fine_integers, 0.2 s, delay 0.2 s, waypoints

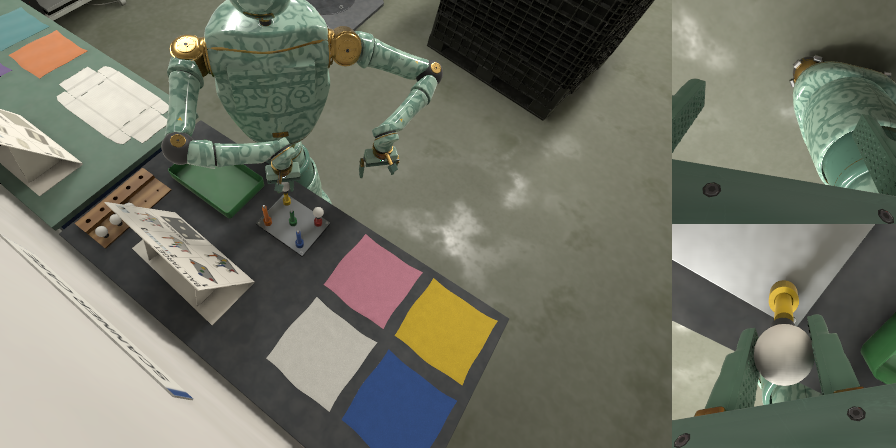R 352 -8 110, -2 -1 -100, 1 -100 1, 35. L 322 340 100, 0 0 -100, 0 -100 0, 110. Base. Camera 1107 8 1227, -46 11 -88, 16 99 4
35211,-792,11034,31323,188,-240,3544,32177,34012,10027,-31410,5,9,11000,0,0,0

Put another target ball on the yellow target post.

35209,-757,10106,31375,21,-72,2603,32213,33958,9995,-31418,0,8,11000,-8,-19,0
